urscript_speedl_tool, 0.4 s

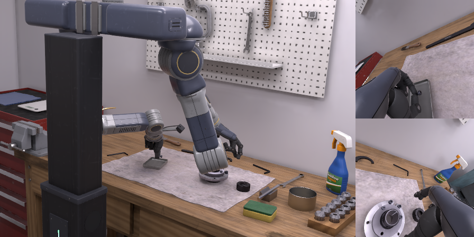R 192 567 1615, 0 100 0, 95 0 32, 96, tips 15 -12 123, 23 104 125, 6 106 125, -10 40 66, -21 39 60. L -53 641 1774, 0 99 12, 0 12 -99, 0, tips 17 -37 105, 19 -53 108, 7 -45 65, -10 -41 58, -21 -41 52. Base. Camera 677, 1 26 97, 100 -4 0

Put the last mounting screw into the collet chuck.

speedl(in_tool([0.000, 0.000, 0.000, 0.00, 0.00, 0.00]), a=5) # right
rq_move(0) # right
set_thumb([0.000, 0.000, 0.000]) # right
set_index([0.000, 0.000, 0.000]) # right
set_middle([0.000, 0.000, 0.000]) # right
set_ring([0.000, 0.000, 0.000]) # right
set_little([0.000, 0.000, 0.000]) # right
speedl(in_tool([0.001, 0.001, -0.010, 0.00, 0.00, 0.00]), a=5) # left
rq_move(254) # left
set_thumb([0.000, 0.000, 0.000]) # left
set_index([0.000, 0.000, 0.000]) # left
set_middle([0.000, 0.000, 0.000]) # left
set_ring([0.000, 0.000, 0.000]) # left
set_little([0.000, 0.000, 0.000]) # left
set_base([0.000, 0.000, 0.000])
